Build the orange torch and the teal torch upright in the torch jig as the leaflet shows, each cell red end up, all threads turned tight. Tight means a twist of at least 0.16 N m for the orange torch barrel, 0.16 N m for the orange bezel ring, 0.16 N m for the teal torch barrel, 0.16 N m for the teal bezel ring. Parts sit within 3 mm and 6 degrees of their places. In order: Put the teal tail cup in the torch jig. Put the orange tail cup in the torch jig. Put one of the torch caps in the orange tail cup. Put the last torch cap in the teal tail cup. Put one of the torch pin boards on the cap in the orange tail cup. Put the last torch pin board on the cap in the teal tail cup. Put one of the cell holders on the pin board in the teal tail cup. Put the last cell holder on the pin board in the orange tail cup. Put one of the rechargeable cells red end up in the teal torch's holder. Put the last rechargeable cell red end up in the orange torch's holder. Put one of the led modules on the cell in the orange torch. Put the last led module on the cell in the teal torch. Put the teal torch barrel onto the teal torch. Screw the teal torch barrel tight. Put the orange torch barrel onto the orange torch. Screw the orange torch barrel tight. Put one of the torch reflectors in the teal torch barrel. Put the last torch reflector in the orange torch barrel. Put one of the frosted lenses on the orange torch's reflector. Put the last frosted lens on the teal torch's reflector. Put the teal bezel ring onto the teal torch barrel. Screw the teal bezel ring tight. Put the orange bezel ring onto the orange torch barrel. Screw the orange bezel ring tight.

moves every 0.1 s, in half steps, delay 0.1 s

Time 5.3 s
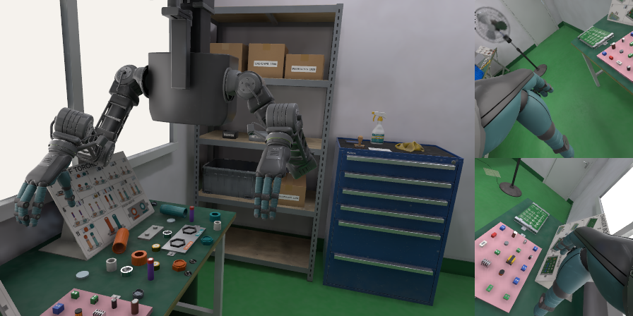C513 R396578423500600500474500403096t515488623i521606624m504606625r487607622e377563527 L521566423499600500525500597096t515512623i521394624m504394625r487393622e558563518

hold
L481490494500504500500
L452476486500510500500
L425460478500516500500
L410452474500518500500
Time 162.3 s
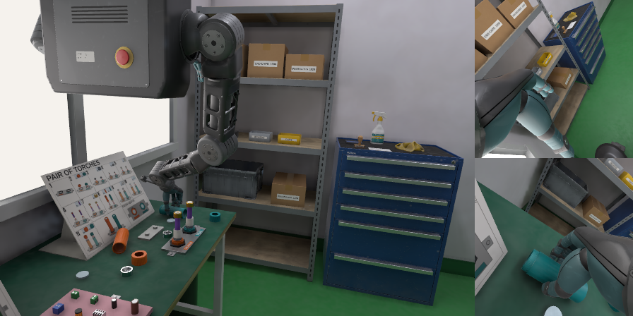C513 R435634567500600500533500594036t515519624i524571626m506571625r490540561e488546488 L446493632500600500424500436096t515512623i521394624m504394625r487393622e396502557

hold
Re504496507
Rr500501498
hold
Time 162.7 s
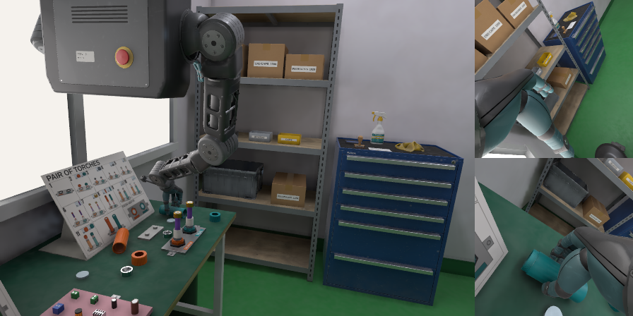C513 R435634567500600500533500594036t515519624i524571626m506571625r490542558e489545489 L446493632500600500424500436096t515512623i521394624m504394625r487393622e396502557

R500480500
R500446500r500501499
R502414501
R500398500e544498498
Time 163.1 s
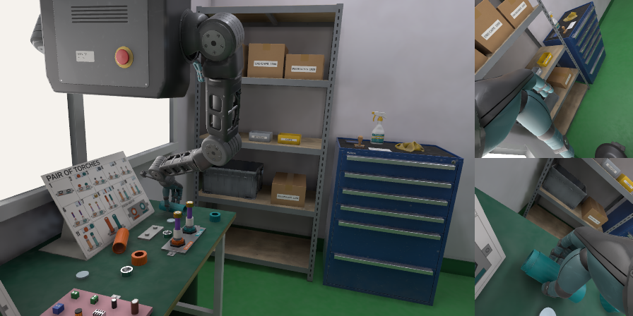C513 R435625567500600500533500594036t515519625i524570626m506571625r490543556e494546487 L446493632500600500424500436096t515512623i521394624m504394625r487393622e396502557

R503394497491498504500e544494505
R510396493478498512500e545492509
R520420487461496520500t502527492i498485496m500486495
R525452480449494525500
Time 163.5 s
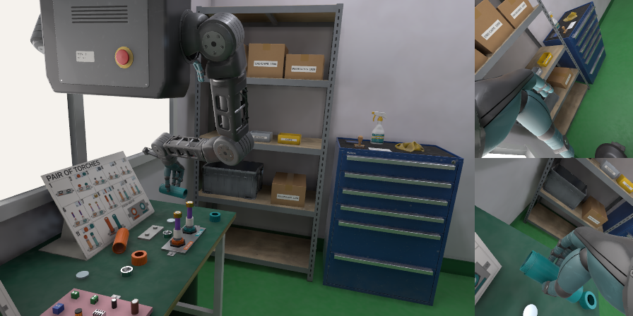C513 R437605565492599486531516594034t515520624i524570626m506570625r490543556e503544489 L446493632500600500424500436096t515512623i521394624m504394625r487393622e396502557

R526476476447492533500
R528484475450490542500
R531488472455490547500
R532488470458492550500
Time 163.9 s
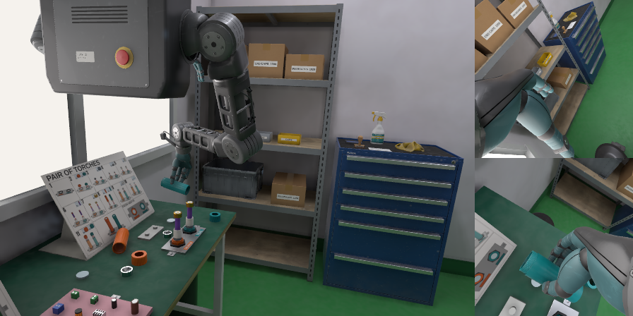C513 R442600558470583452515554583034t515520624i524570626m506570625r490543556e509543488 L446493632500600500424500436096t515512623i521394624m504394625r487393622e396502557

R530488467467494557500
R533488466478496562500
R536488462488500563500
R534488460494504563500
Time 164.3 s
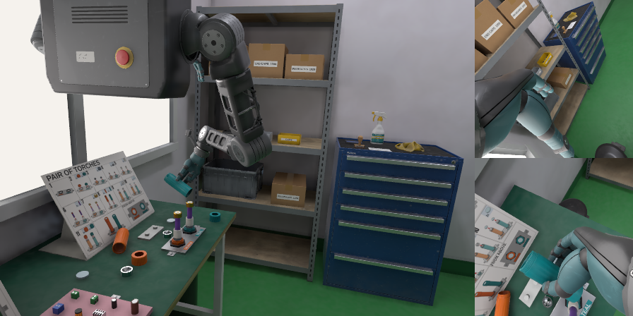C513 R447596550443554438486567572034t515520624i524570626m506570625r490543556e515545479 L446493632500600500424500436096t515512623i521394624m504394625r487393622e396502557

R533488458503508563500
R534486456511514563500
R532486455518520559500
R530486454524526553500
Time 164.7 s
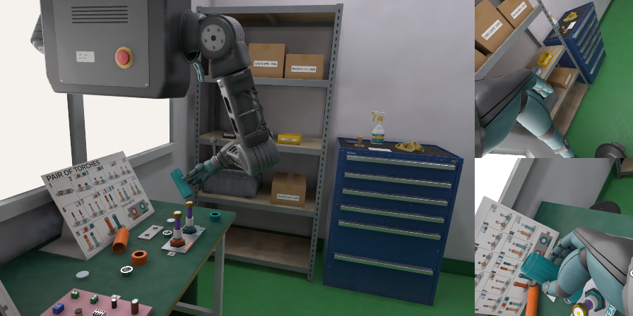C513 R453593543422530445467554577034t515520624i524570626m506570625r490543556e518547467 L446493632500600500424500436096t515512623i521394624m504394625r487393622e396502557

R530484454530532546500
R530484453533536543500
R528484452537540538500t504527493i497485496
R527486451537544530500
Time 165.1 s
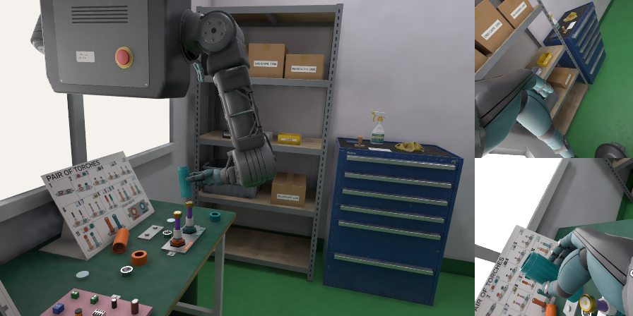C513 R459588533404510474476521595034t515520624i524570626m506570625r490543556e511548439 L446493632500600500424500436096t515512623i521394624m504394625r487393622e396502557

R523496457533540522500
R518514466527532516500
R511518482516520509500
R504510495507508504500
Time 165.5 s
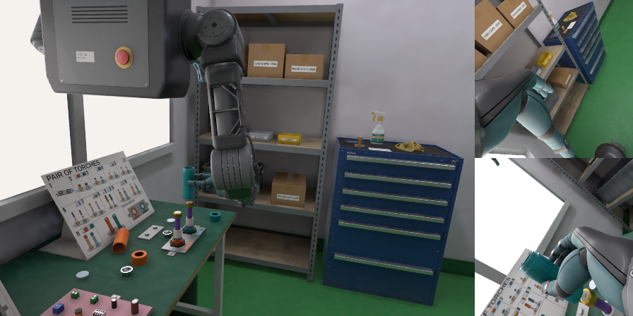C513 R463589527400501499499500600034t516520625i523570626m506569625r490543556e499547427 L446493632500600500424500436096t515512623i521394624m504394625r487393622e396502557

R500502500
hold
hold
Rt502528492m500488496
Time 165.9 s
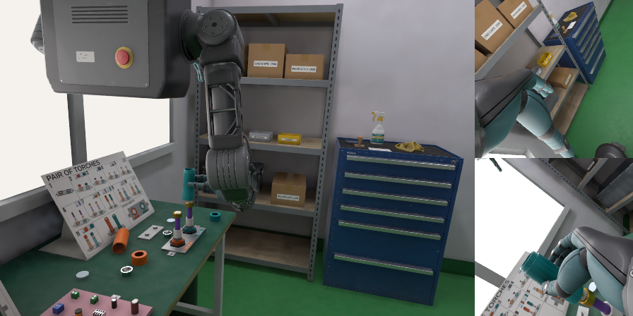C513 R463589527400500499499500600034t516520625i523570626m506569625r490543556e499547427 L446493632500600500424500436096t515512623i521394624m504394625r487393622e396502557

hold
R504500499501500496500
R506502500502500494500
R506506500502500494500
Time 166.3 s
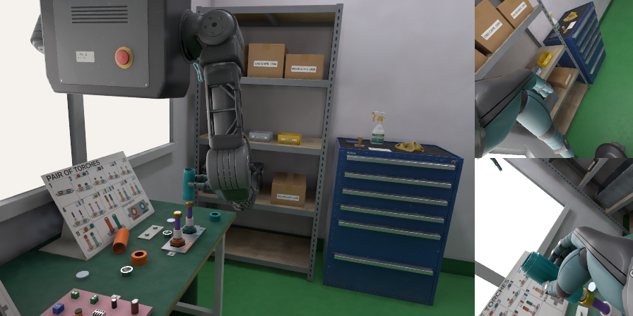C513 R463589527400502499499499600034t515520624i523570626m507570625r490543556e499547427 L446493632500600500424500436096t515512623i521394624m504394625r487393622e396502557

R504508501501500496500
R502510501
R500510500
R500510500
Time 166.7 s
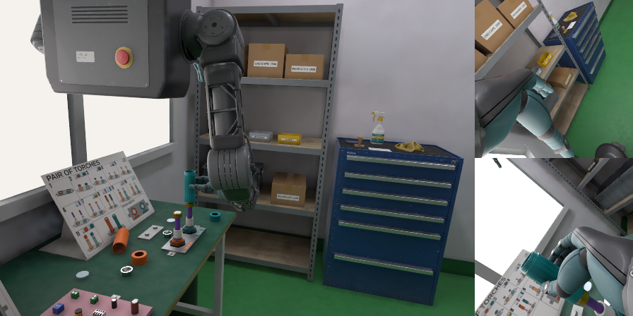C513 R464591527400504499499499600034t515520624i523570626m507570625r490543556e500547428 L446493632500600500424500436096t515512623i521394624m504394625r487393622e396502557

R500510500
R500510500
R500508500
Rt501527493i499485496
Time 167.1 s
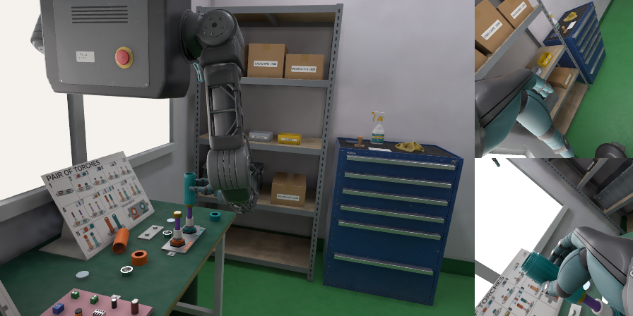C513 R464593527400504499499499600034t515520624i523570626m507570625r490543556e499548429 L446493632500600500424500436096t515512623i521394624m504394625r487393622e396502557

hold
R500500500
hold
hold
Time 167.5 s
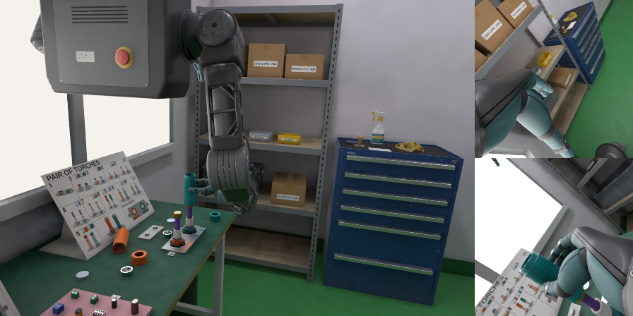C513 R464594527400504499499499600034t514520624i524569626m507570625r490543556e499548429 L446493632500600500424500436096t515512623i521394624m504394625r487393622e396502557

R499504502496500499500t504528492
R501510502494500498500
R501520502
R499528502498498499500
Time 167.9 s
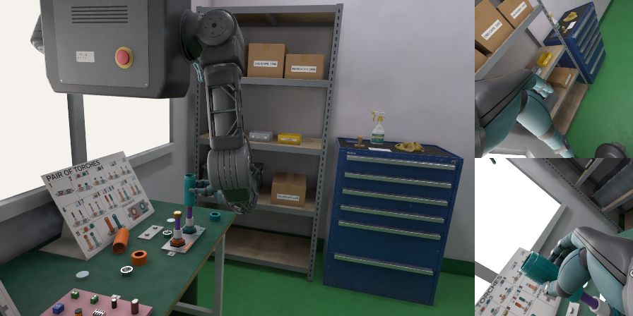C513 R464596527400505499499501600034t515520624i524569626m507570625r490543556e499548430 L446493632500600500424500436096t515512623i521394624m504394625r487393622e396502557

R498538501e512504522
R498544499e519504526
R502550501e510506530
R499548502e501508534
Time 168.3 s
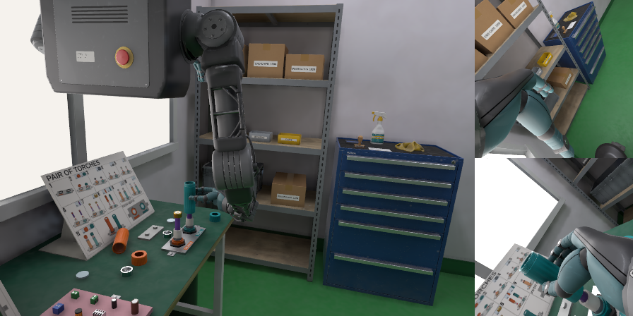C513 R464603527400505498498501600034t515520624i524569626m507570625r490543556e501549434 L446493632500600500424500436096t515512623i521394624m504394625r487393622e396502557

R498546501e505506535
R500544500e511504532
R502538501e508504529
R499528502e502504523
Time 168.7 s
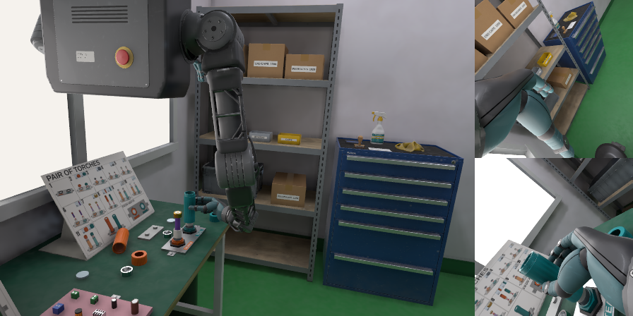C513 R464614528400505498498501600034t515520624i524569626m507570625r490543556e503551443 L446493632500600500424500436096t515512623i521394624m504394625r487393622e396502557

R498514499e499500512
hold
hold
hold
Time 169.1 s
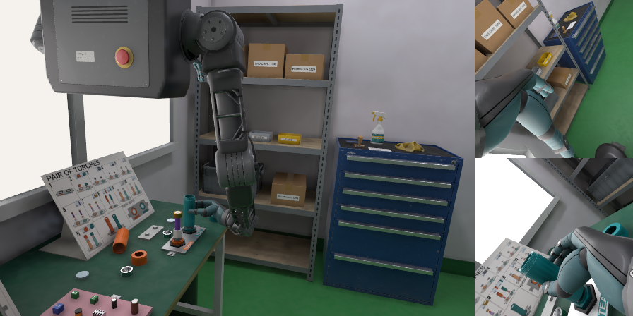C513 R464615527400505498498501600034t515520624i524569626m507570625r490543556e503551444 L446493632500600500424500436096t515512623i521394624m504394625r487393622e396502557

R500502500
R502504501498500499500
R502506499
R501510498
R501510498
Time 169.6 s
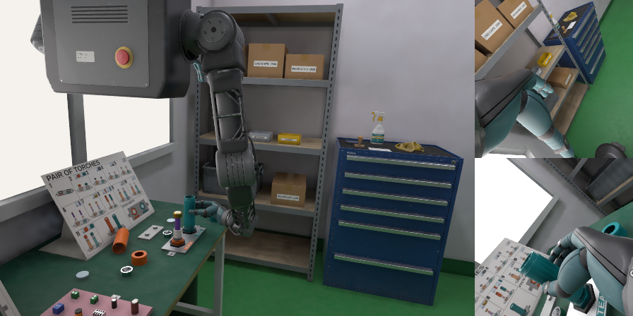C513 R464616527400505498498502600034t515520624i524569626m507570625r490543556e503551445 L446493632500600500424500436096t515512623i521394624m504394625r487393622e396502557

hold
hold
Rt504526493
Rt502513498i499493498m499494498
Rt500499500i500501500m500501500
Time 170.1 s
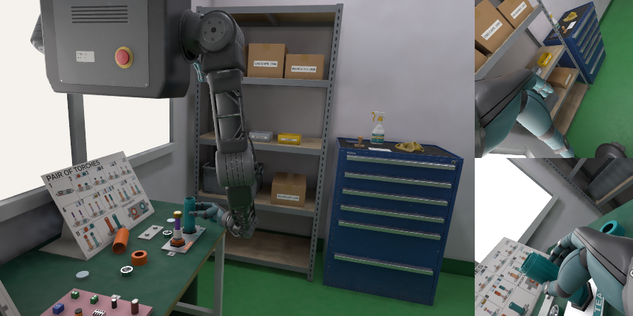C513 R464617527400505498498502600035t515519625i524570626m507570625r490543556e502551446 L446493632500600500424500436096t515512623i521394624m504394625r487393622e396502557

Rt500498500i500502500m500502500
Rt500496500i500504500m500504500
Rt500490500i500512500m500512500r500499503
Rt500489500i500514500m500513500r500499505
Rt500493500i500510500r500499505
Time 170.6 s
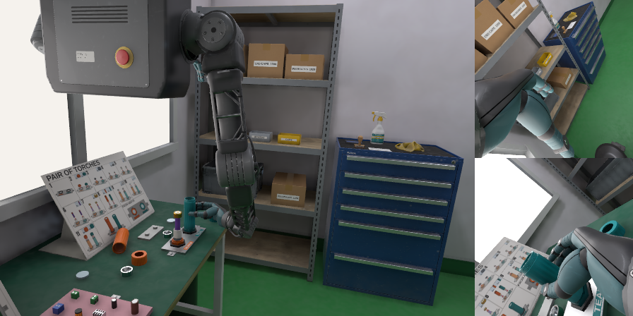C513 R464617527400505498498502600051t515512625i524578626m507579626r490542558e502551446 L446493632500600500424500436096t515512623i521394624m504394625r487393622e396502557

Rt500499500i500503500m500503500r500499505
Rr500499505
Rr500499504
hold
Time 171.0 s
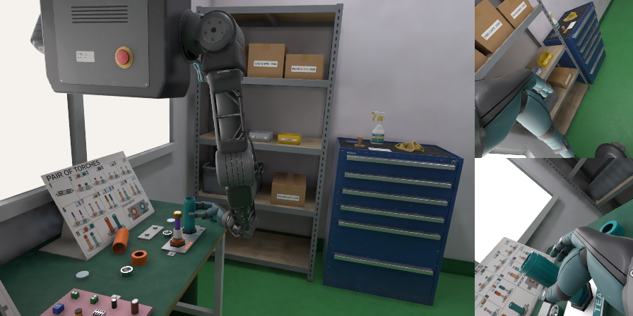C513 R464617527400505498498502600061t515509625i524584626m507584626r490541564e502551446 L446493632500600500424500436096t515512623i521394624m504394625r487393622e396502557

hold
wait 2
R516496501
R543490502
R560476503512490495500
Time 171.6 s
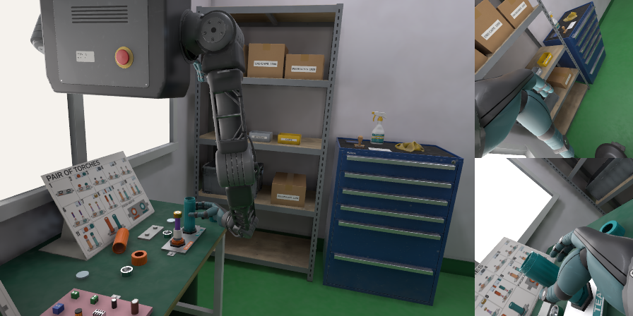C513 R465617527400505498498502600060t515509625i524584626m507584626r490541566e503551446 L446493632500600500424500436096t515512623i521394624m504394625r487393622e396502557

R555460505528474489500
R533450508544460484500
R512448508556450481500
R498446506564446481500
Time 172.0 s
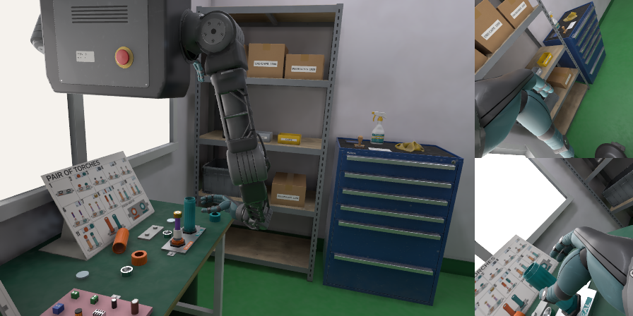C513 R476609528403516481478481596060t515509625i524584626m507584626r490541566e513549453 L446493632500600500424500436096t515512623i521394624m504394625r487393622e396502557

R494446507566444482500
R493446504567444484500
R493448504567444486500
R491450502566444488500e528486539
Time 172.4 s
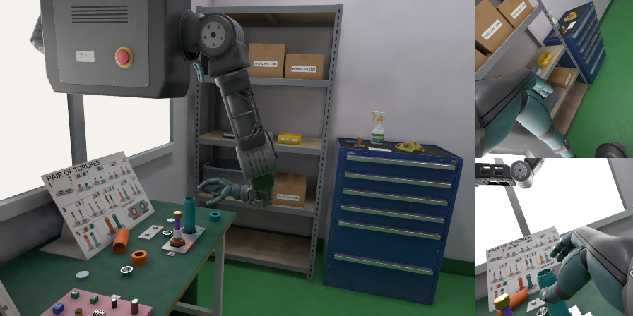C513 R475599528419543459441448561060t515509625i524584626m507584626r490541566e518547462 L446493632500600500424500436096t515512623i521394624m504394625r487393622e396502557

R491452502565444490500
R492460500565442492500
R488470499562442493500e521482542
R484482497562440495500e532474547
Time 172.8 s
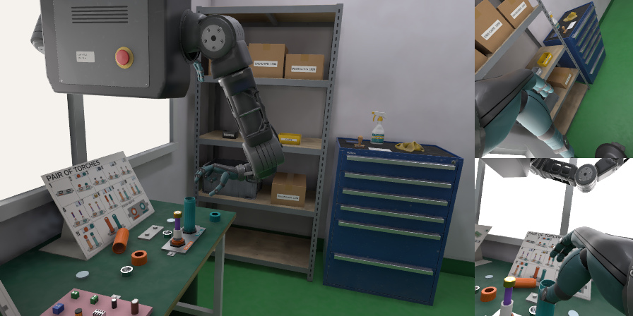C513 R475592528439566456424437512060t515509625i524584626m507584626r490541566e522545468 L446493632500600500424500436096t515512623i521394624m504394625r487393622e396502557

R482490497559438496500e536470548
R480494496557436498500e533468551
R478496496555434497500e531464553
R480498496552430499500e524466553
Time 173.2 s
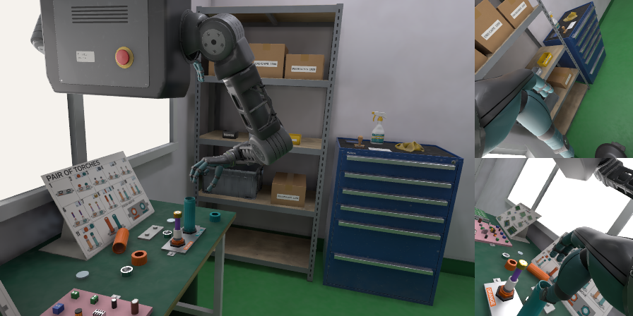C513 R471590527460586468433449446060t515509625i524584626m507584626r490541566e530537480 L446493632500600500424500435096t515512623i521394624m504394625r487393622e396502557

R480498496549428497500e519464556
R478498496545426496500e511464555
R478498496543426496500e504462557
R478498496537422496500e498460564
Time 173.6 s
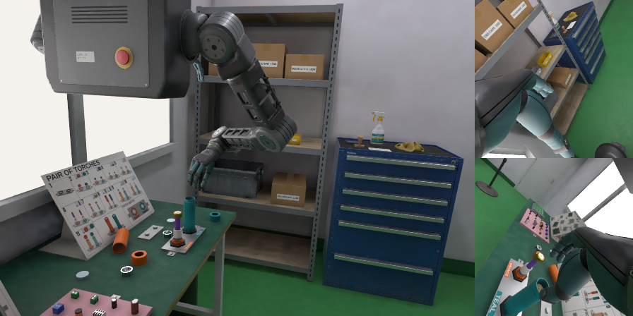C513 R468590527474595482466473410060t515509625i524584626m507584626r490541566e533532488 L446493632500600500424500435096t515512623i521394624m504394625r487393622e396502557

R478498496533420493500e492454572
R478502498528420489500e482444584
R480508496523418486500e468440589
R482520497518418482500e450444587
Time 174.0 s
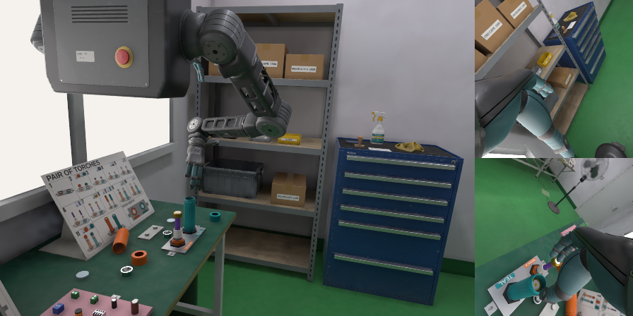C513 R464591527487599495528499404060t515509625i524584626m507584626r490541566e529519508 L446493632500600500424500436096t515512623i521394624m504394625r487393622e396502557

R482528497514418481500e431452580
R488526499509438484500e439464559
R496512499505470491500e467482528
hold
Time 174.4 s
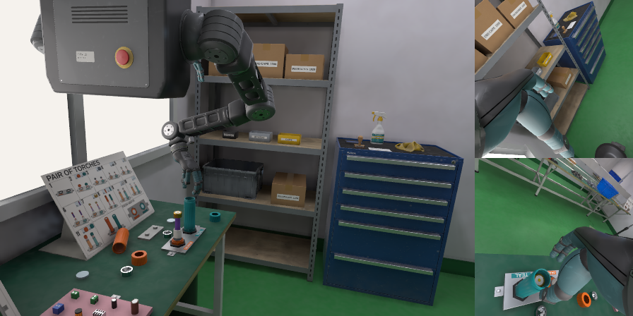C513 R461596527499600500571501430060t515509625i524584626m507584626r490541566e518512520 L446493632500600500424500435096t515512623i521394624m504394625r487393622e396502557

R501500498
hold
hold
R500522500m500499500
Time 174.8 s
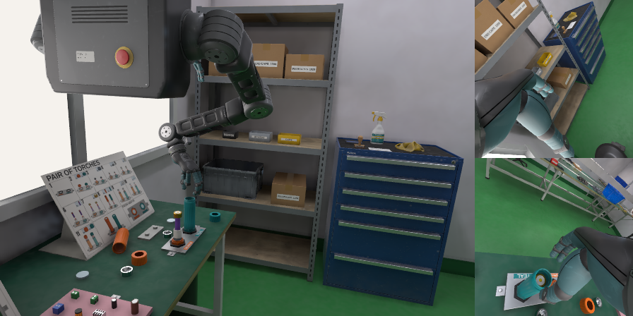C513 R461596526500600501571501430060t515509625i524584626m507584626r490541566e518512520 L446493632500600500424500436096t515512623i521394624m504394625r487393622e396502557

R500542500t500507499i499497499m499496499r500500499
R501548498t500500499i499500500m500499500r500500501
R500542500t501509499i499495499m500496499r500500499
R502538501t500497500i500501500m500502500r500500501
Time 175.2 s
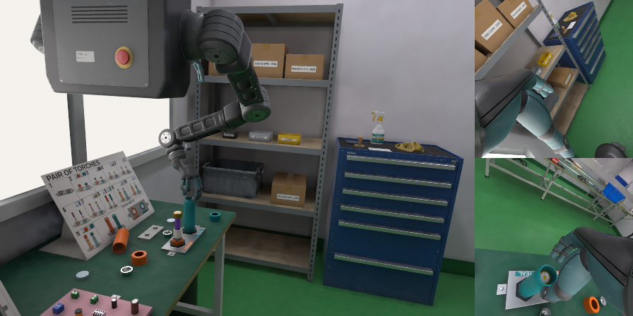C513 R461602526500600500571501430054t515513624i523582625m506582625r490541565e516515519 L446493632500600500424500436096t515512623i521394624m504394625r487393622e396502557

R500532500
R500520500
hold
hold
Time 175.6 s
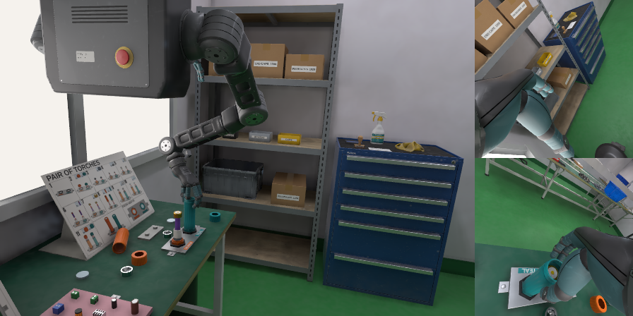C513 R461609526500600500571501430058t515511624i523583625m506583625r490541566e514517518 L446493632500600500424500436096t515512623i521394624m504394625r487393622e396502557

hold
Rt500506500i500495500m500495500
hold
R500500500500502500500i500495500m500495500
Rt500504500i500495500m500495500
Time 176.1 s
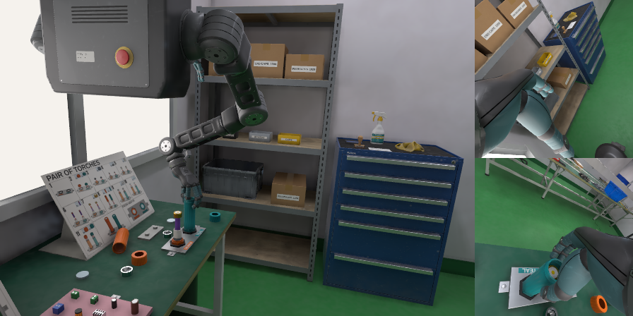C513 R461609526500600501571501430049t515515624i523579625m506579625r490541566e514517518 L446493632500600500424500436096t515512623i521394624m504394625r487393622e396502557

R500500500500502500500t500504500i500495500m500495500
R500500500500502500500i500495500m500495500
Rt500504500i500495500m500495500
R501500498500502500500t500499500i500495500m500495500
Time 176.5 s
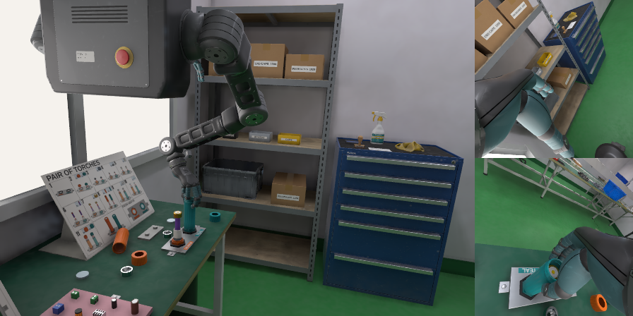C513 R461609526500600501570501429040t515518624i523573625m506574625r490541566e514518517 L446493632500600500424500436096t515512623i521394624m504394625r487393622e396502557

Ri500495500m500495500
R500500500500506500500t501507499i500498499m500498499r500500499
R498500499500522500500t502523495i499493498m500494497r500500497
R498500499500542500500t503536490i499488496m500488495
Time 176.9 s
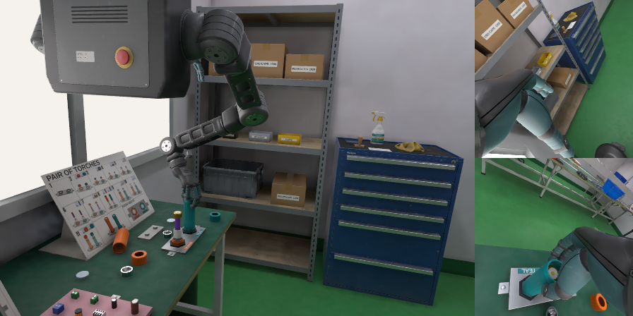C513 R462609526500600501569501427039t515516624i524570625m506570625r490541566e514518517 L446493632500600500424500436096t515512623i521394624m504394625r487393622e396502557

R500500500500572500500t503535489i498484496m499484494r500500497
R500500500499596502500t504534489i498482495m499482494r500500497e543514467
R498500499499608502500
R498500499499610502500r500500497
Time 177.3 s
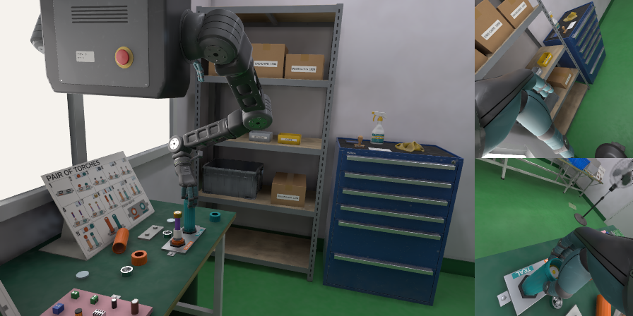C513 R461609526500600501528501404035t514521624i524570625m506572625r490541562e520520513 L446493632500600500424500436096t515512623i521394624m504394625r487393622e396502557

R499500498499612502500r500501497
R500502500500612500500e569510435
R498502499500610500500t505535488r500501497
R498500501501610502500
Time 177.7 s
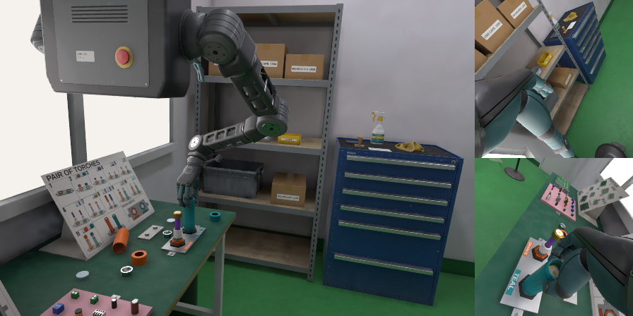C513 R461609526501600500443501418035t514521624i524570625m506571625r490542558e536524497 L446493632500600500424500436096t515512623i521394624m504394625r487393622e396502557

R498500499501610502500
R500502500501610502500r500501499
R498500501501604502500e542494427
R499500502502596501500
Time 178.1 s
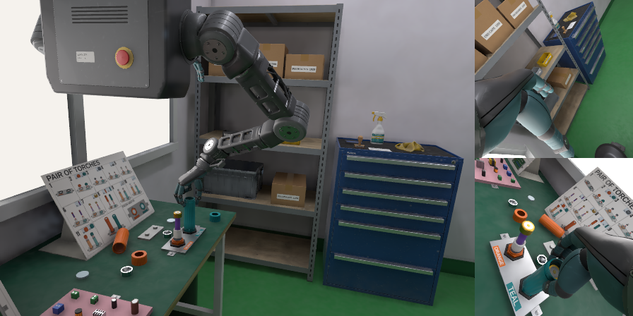C513 R461609526501600500404501473035t515521624i524570625m506571625r490542556e545524484 L446493632500600500424500436096t515512623i521394624m504394625r487393622e396502557

R498502501502592501500
R498502499501590502500
R496502499499590502500
R498502501500592500500
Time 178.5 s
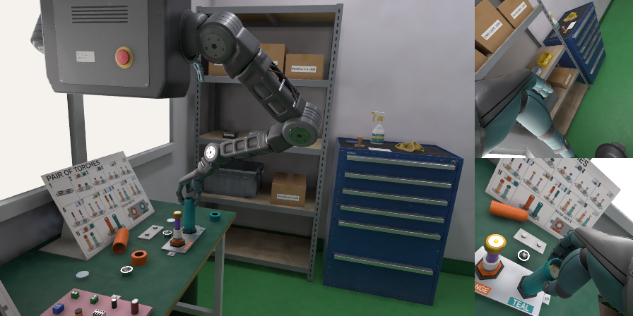C513 R461609527500600499411500546035t515521624i524570625m506571625r490543556e548528464 L446493632500600500424500436096t515512623i521394624m504394625r487393622e396502557

R497500503502596501500
R499502502502602499500
R501502502501608498500
R501502502501612498500
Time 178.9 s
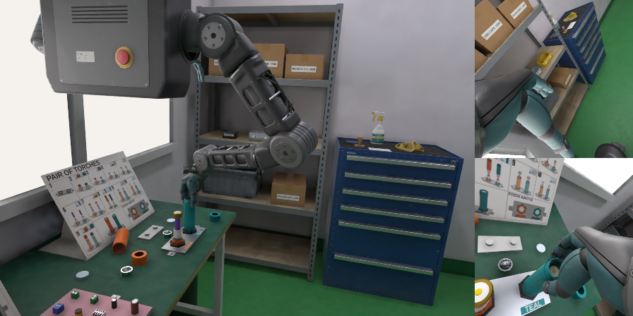C513 R460609527500600499461501592035t515521624i524570625m506571625r490543556e531540441 L446493632500600500424500436096t515512623i521394624m504394625r487393622e396502557

R502502501502614499500
R502502499501614498500
R502502499501612498500e348526479
R502502501499612498500e396524530
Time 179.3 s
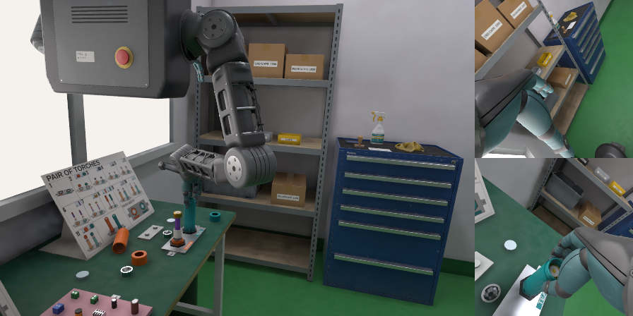C513 R461609527498600499529501596035t515521624i524570625m506571625r490543556e507547430 L446493632500600500424500436096t515512623i521394624m504394625r487393622e396502557

R502502499499610498500e432522564
R502500501499578496500
Re476506526
R499502498499508498500
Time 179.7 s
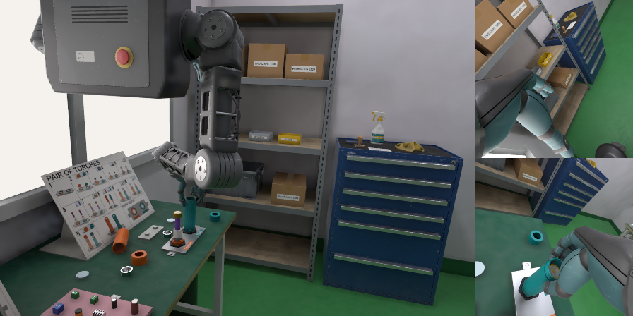C513 R461609527499600500586501552035t515521624i524570625m506571625r490543556e489551438 L446493632500600500424500436096t515512623i521394624m504394625r487393622e396502557

hold
R500500500
Rt504530491i498485496m500485495
Rt501513498i499494499m500493498
